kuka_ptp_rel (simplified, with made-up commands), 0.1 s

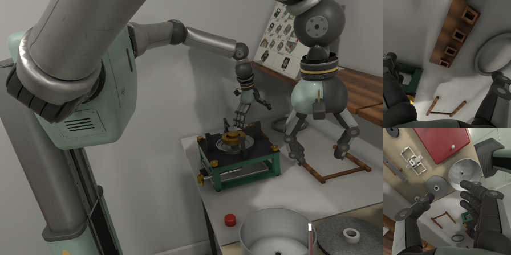R joints 129 35 -129 106 -67 26 -8, 524 -219 1144, 0 0 -100, -96 27 1, 51, tips 0 -35 145, 23 33 146, 0 34 147, -23 33 147. L joints 87 69 -114 76 -57 3 -50, 514 567 903, 11 1 -99, 85 52 10, 126, tips 0 95 132, 23 -93 134, 0 -93 134, -23 -93 134. Torso joints 841. Base. Camera 340 -740 1448, -8 92 -38, 99 2 -17

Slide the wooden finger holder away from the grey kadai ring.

R: GRIP(51.6)
L: PTP_REL {A1 -1.92, A2 -0.29, A3 1.61, A4 -1.94, A5 0.82, A6 0.11, A7 7.46}
